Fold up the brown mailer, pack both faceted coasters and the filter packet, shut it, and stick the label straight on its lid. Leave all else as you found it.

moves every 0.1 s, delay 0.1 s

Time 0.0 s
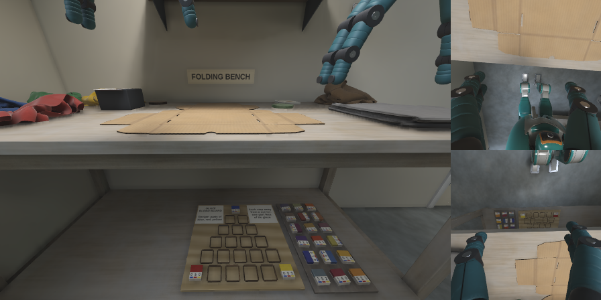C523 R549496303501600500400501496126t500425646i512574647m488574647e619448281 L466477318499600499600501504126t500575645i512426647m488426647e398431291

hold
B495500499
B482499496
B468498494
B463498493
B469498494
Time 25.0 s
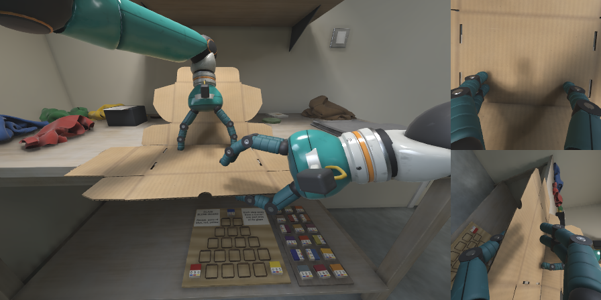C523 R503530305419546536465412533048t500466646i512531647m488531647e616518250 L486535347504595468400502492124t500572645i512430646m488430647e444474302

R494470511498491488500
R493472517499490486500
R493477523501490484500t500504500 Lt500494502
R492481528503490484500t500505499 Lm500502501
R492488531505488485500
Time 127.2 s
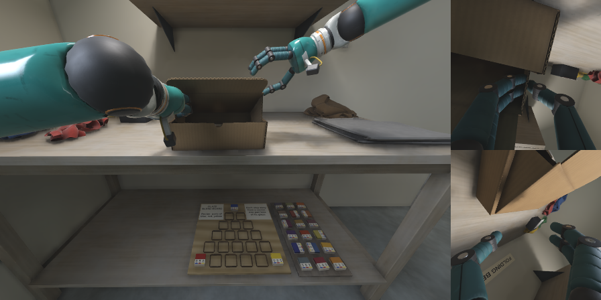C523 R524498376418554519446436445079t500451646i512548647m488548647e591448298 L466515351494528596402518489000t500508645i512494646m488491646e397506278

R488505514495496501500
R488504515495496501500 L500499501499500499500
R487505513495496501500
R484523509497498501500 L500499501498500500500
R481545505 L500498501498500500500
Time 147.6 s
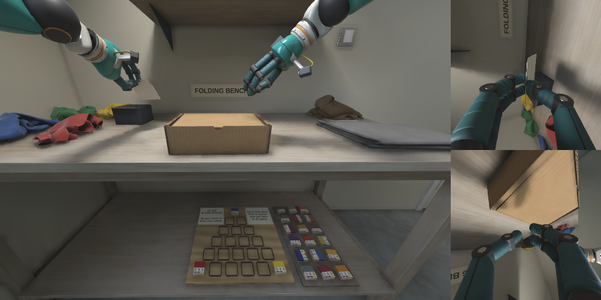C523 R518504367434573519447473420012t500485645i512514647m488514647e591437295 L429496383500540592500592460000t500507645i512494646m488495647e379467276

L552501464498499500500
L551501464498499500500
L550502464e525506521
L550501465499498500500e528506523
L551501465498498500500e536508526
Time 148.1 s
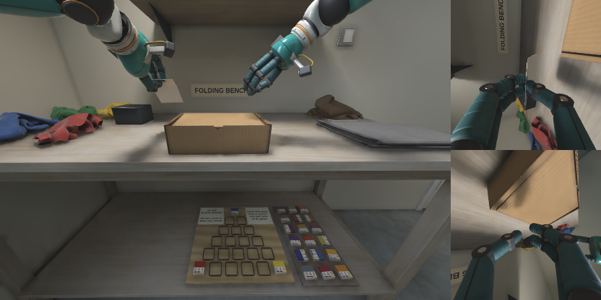C523 R518504367434573519447473420012t500485645i512514647m488514647e591437295 L456497364498542591501591458000t500507645i512494646m488495647e389470286

L553503471e543510527
L556505480498499500500e551505528
L559507490497499500500e557502526
L560509496497500500500e560504521
L545514495497500500500e544508512
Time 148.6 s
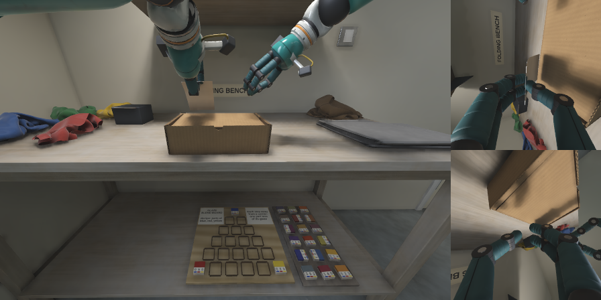C523 R518504367434573519447473420012t500485645i512514647m488514647e591437295 L486499353496546589502589454000t500506645i512494646m488495647e417473299

L521520491497500500500
L504524488497500500500
L499526487496501500500
R489501501 L500519490497501500500
R473502504 L500508495
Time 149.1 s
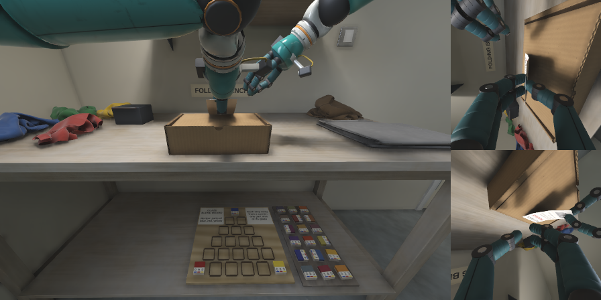C523 R516504367434573519447473420012t500485645i512514647m488514647e590437295 L495511347497551586502586449000t500506645i512494646m488495647e422480299

R461502506500499500500
R459503505
R470502503500499500500 L500500501
R486501502
R498500501
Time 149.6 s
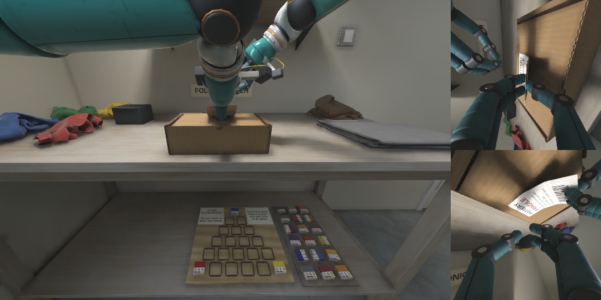C523 R500505370434573518448473419012t500485645i512514647m488514647e578439300 L495511346497551586502586449000t500506645i512494646m488495647e423481299

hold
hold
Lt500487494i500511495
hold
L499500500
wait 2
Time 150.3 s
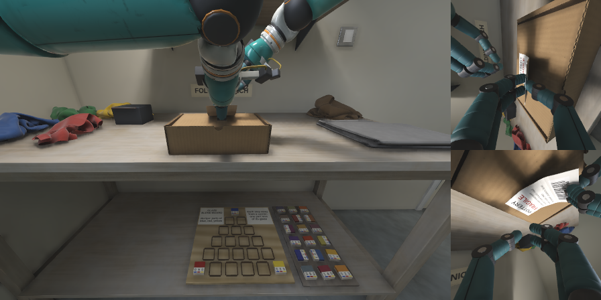C523 R500505370434573518448473419012t500485645i512514647m488514647e578439300 L495511347497551586502586449000t500506645i512494646m488495647e422481299

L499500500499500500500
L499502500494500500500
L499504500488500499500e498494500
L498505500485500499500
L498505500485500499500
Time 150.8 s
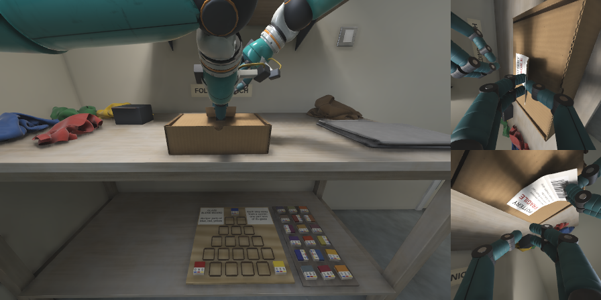C523 R500505370434573518448473419012t500485645i512514647m488514647e578439300 L494513346497561579502579439000t500507645i512494646m488495647e421479299

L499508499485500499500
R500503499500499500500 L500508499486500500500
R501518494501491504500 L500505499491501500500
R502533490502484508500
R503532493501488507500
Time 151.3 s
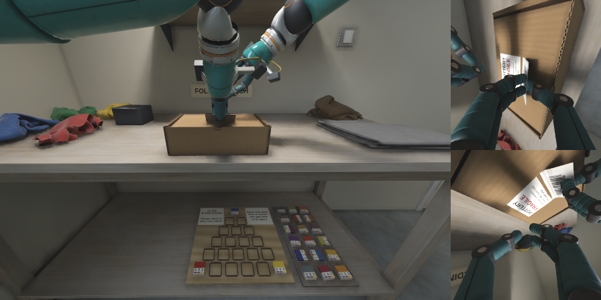C523 R501510368430570512456471415012t500485645i512514647m488514647e580448302 L494516346498576565502565424000t500507645i512494646m488494647e421479299

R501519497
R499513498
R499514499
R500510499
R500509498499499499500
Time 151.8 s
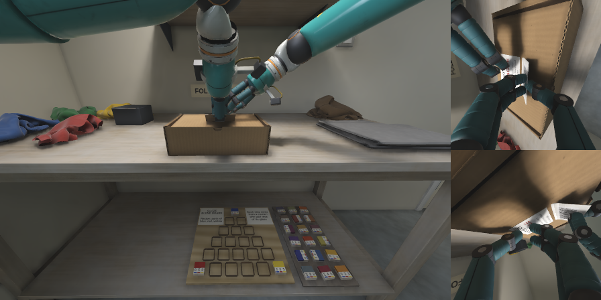C523 R501518367426566509464471411009t500487644i512514647m488514647e581454303 L494516346498576565502565424000t500507645i512494646m488494647e421479299

Rt500497502
Rt500496502
Lt500489495i500508496m500510495
Rt500495503 Lt500496499i500503499m500504499
Rt500494503 L499500502t500501500i500499500m500499500
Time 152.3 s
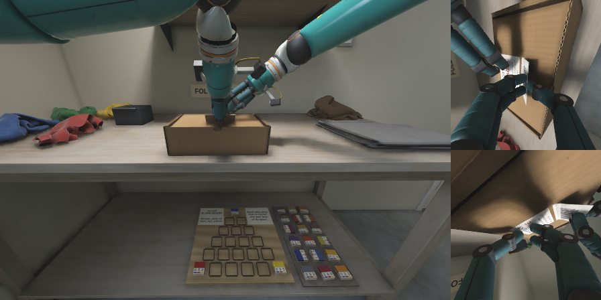C523 R501518367426566509464471411009t500488644i512514647m488514647e581454303 L494516346498576565502565424000t500507645i512494646m488494647e421479299

L499499502t500502500i500498500m500498500
Rt500493503 L499498502t500503500i500496500m500497500
L500497499t500504500i500495500m500495500
Rt500492503 L500496495t500513500i500488501m500487500
Rt500491503 L500495493t500515499i500489501m500488500
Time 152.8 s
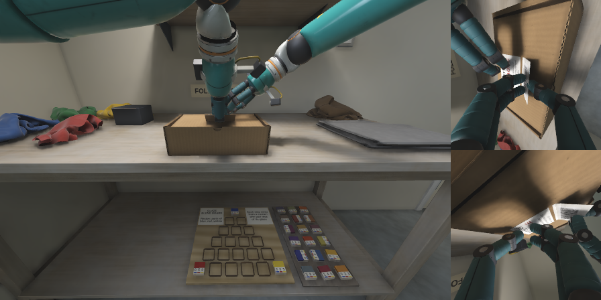C523 R501518366426566508464471411009t500489644i512515647m488514647e581454302 L494516345498576564503564424009t500515646i512488646m488488647e421479299

Rt500490503 L501494491500500500500t500513498
Rt500488504 L502494490t500509498i500496500
Rt500487504i500496499 L502494490
Rt500487504 Lt500503499
Rt500486504i500494498 L501497496t500500499i500499500
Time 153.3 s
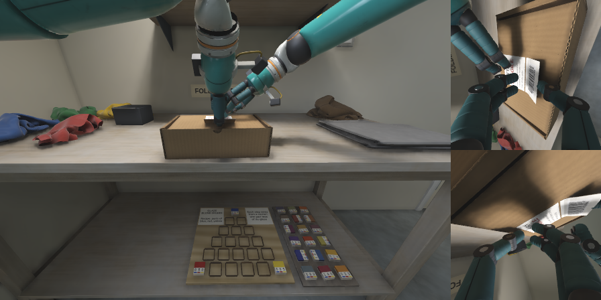C523 R500518366426566507465470411010t500488644i512517647m488514647e581454303 L494513342498576565503565424030t500527645i512480647m488479647e421478300

Rt500486504i500494498
Rt500485504 Lt500498500
Ri500495499 Lt500498501
Rt500484505i500496499 Lt500496501
Lt500496501
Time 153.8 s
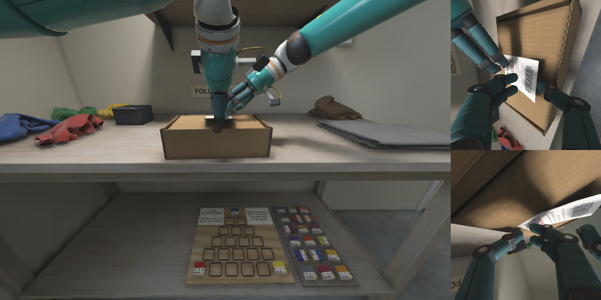C523 R500518366425566507465470411009t500487644i512514646m488514647e581454303 L494513342498576565503565424029t500526645i512479647m488479647e422478300

hold
Rt500484505
hold
Rt500483505i500499500
L500500499
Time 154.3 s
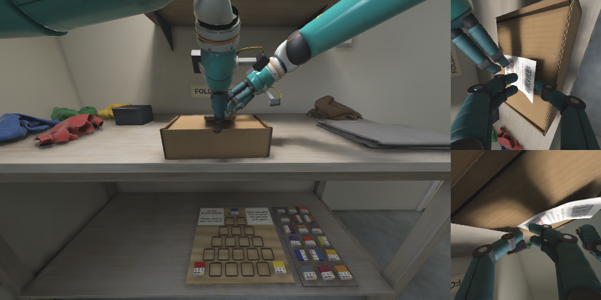C523 R500518366425566507465471411009t500487645i512512646m488514647e581454303 L494513342498576565503565424026t500522645i512479647m488479647e422478300

Rt500482504 L500499494
L499495488e499495501
Ri500501500 L498490484
L499491489
L499497496
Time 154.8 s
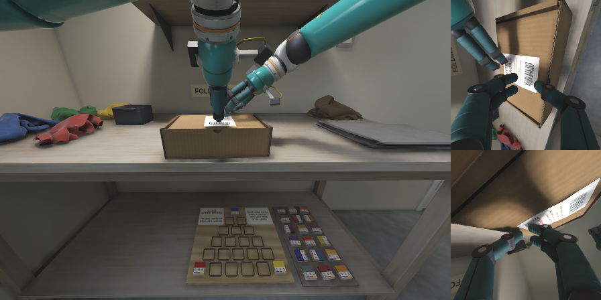C523 R500518366425566507465470411010t500486645i512512646m488514647e581454303 L494510336498576565503565424026t500522645i512479647m488479647e421476300

Ri500501501
Ri500501501
Ri500502501
hold
L501502502
L501502503
hold
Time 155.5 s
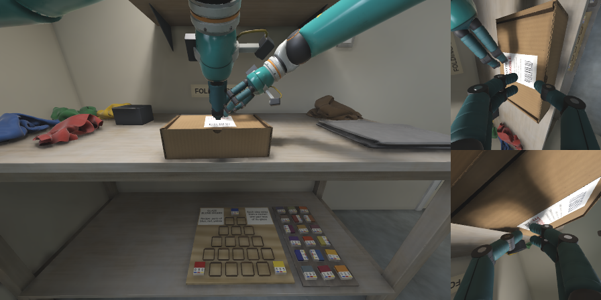C523 R500518366425566507465471411011t500486645i512514647m488514647e581454303 L494510335498576565503565424026t500522645i512479647m488479647e421476300

Rt500483505i500501500
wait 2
R502505501i500499500 L476488492t500507500i500493500m500493500e475482496
R502501501i500499500 L451477485t500515500i500485500m500485500e450471488
R502498501t500484504 L436477487t500516500i500484500m500484500e436476477
R502495500t500488503 L432485492e434485467
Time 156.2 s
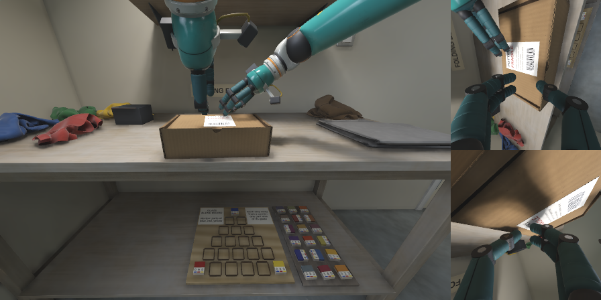C523 R500516366426567507465471411019t500478648i512514647m488514647e582452302 L477502331498576565503565424049t500534645i512467647m488468647e404468295

R502493499t500494502 L430489495e433487457
R500492497t500502500 L436490496e439484452
R496493488t500511497 L460493497
R493497478t500512497 L486498498
R492500474t500509497
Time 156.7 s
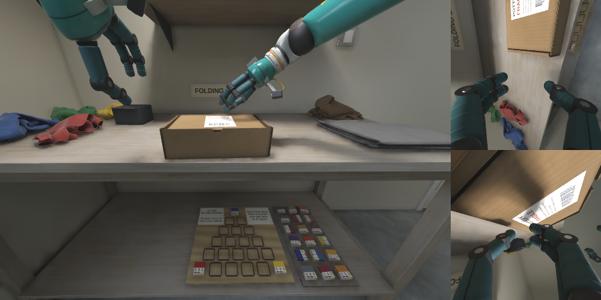C523 R500513362426567507464471411018t500478648i512514647m488514647e585448301 L452498329498576565503565424059t500539645i512462647m488463647e380462277

R492500474
R491499474
R491500475500500499500 L499500500
R495506483
R499513493500499500500
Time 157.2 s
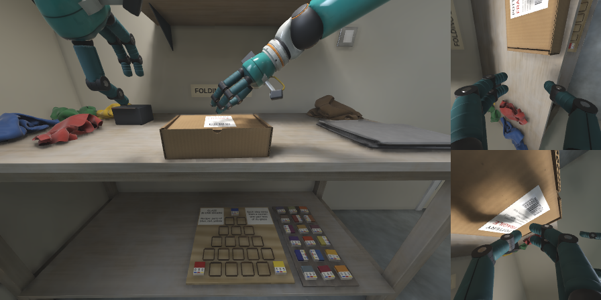C523 R495514348427568508464471411012t500484646i512514647m488514647e588442298 L452498329498577564503564424059t500539645i512462647m488463647e380462277

R500517497
R500515498499499501500
R500509498
hold
R500506498499499499500
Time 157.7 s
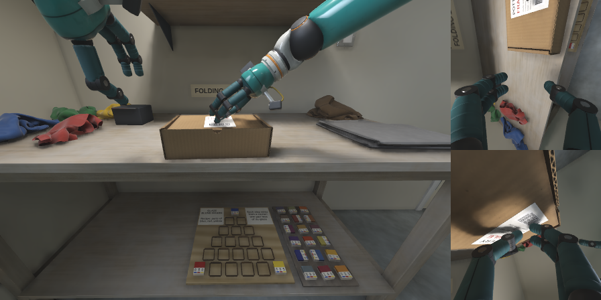C523 R495518347426566507465471411010t500486645i512514647m488514647e588446299 L452498329498577564503564424059t500539645i512462647m488463647e380462277

Rt500498501
hold
Rt500497502
hold
Rt500496502
L500500500
hold
Rt500495502
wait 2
R500501499t500486502i500508500m500508500
R501495500t500474501i500517500m500516500
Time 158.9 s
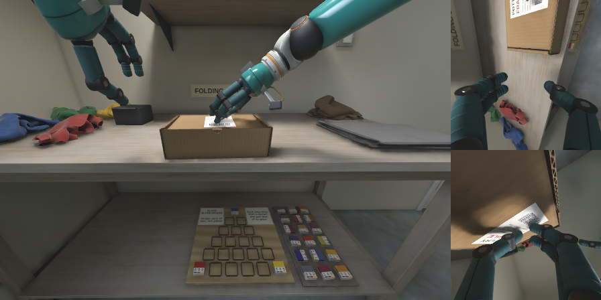C523 R495518347426567507465471411011t500486645i512514647m488514647e588446299 L452498329498577564503564424059t500539645i512462647m488463647e380462277

R501490502t500464499i500523500m500523500
R502486503500501500500t500467498e498487498 L500499500
R508477504500505498500t500486498e499475493
R516468505499509495500t500504500e504465486
R519463506499511494500t500511501e503461483
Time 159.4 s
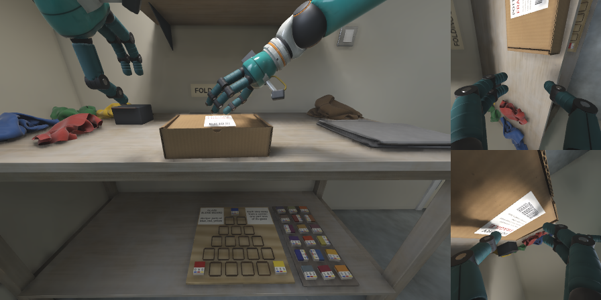C523 R497509348428569510461471413070t500449644i512537647m488537647e588435295 L452498329498577564503564423059t500539645i512462647m488463647e380462277

R518467506499511495500t500510501e500465484
R511479505499507497500
hold
hold
hold
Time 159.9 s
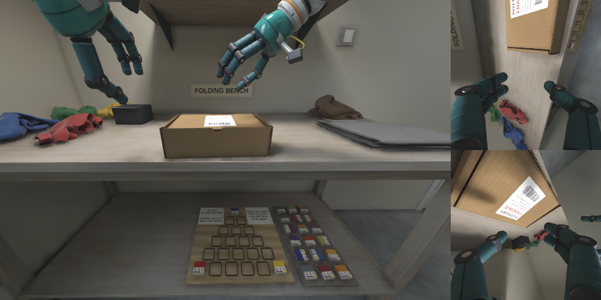C523 R504498351434573517448473419060t500461646i512538647m488538647e589425291 L452498329498577564503564423059t500539645i512462647m488463647e380462277

hold
hold
hold
hold
hold
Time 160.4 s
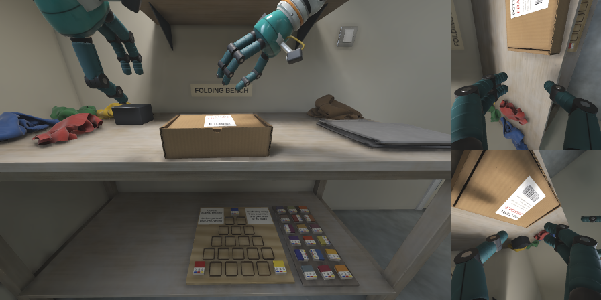C523 R504498351434573517448473419060t500461646i512538647m488538647e589426291 L452498329498577564503564423059t500539645i512462647m488463647e380462277

hold
hold
hold
hold
hold
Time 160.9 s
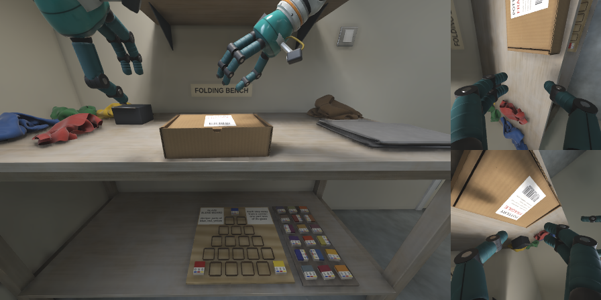C523 R504498351434573517449473419060t500461646i512538647m488538647e589426291 L452498329498577564503564423059t500539645i512462647m488463647e380462277

done
